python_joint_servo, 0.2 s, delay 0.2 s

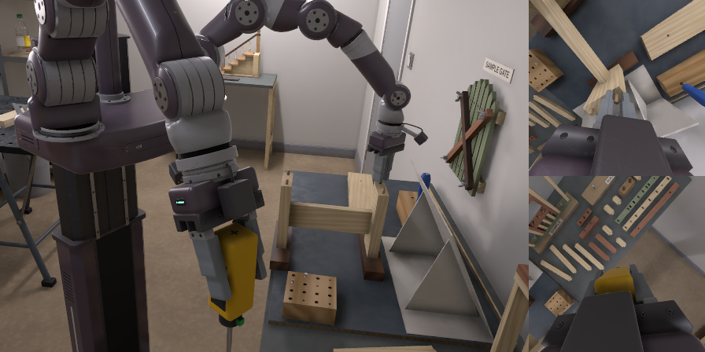R joints 15 36 6 89 6 26 -11, 588 -319 1247, 39 -6 -92, -15 -99 0, 46. L joints 32 46 34 55 1 45 132, 483 445 1094, 0 -1 -100, 28 96 -1, 16. Torso joints 959. Base. Camera 848 -664 1572, -51 76 -41, 81 58 6
right.servo_j([0.263, 0.631, 0.099, 1.553, 0.107, 0.457, -0.198])
right.gripper.move(0.046)
left.servo_j([0.551, 0.796, 0.597, 0.966, 0.011, 0.781, 2.301])
left.gripper.move(0.016)
torso.move(0.959)
base.move(0.000, 0.000, 0.000)

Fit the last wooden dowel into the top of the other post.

right.servo_j([0.263, 0.628, 0.099, 1.556, 0.106, 0.458, -0.198])
right.gripper.move(0.036)
left.servo_j([0.550, 0.781, 0.598, 0.975, 0.008, 0.784, 2.303])
left.gripper.move(0.021)
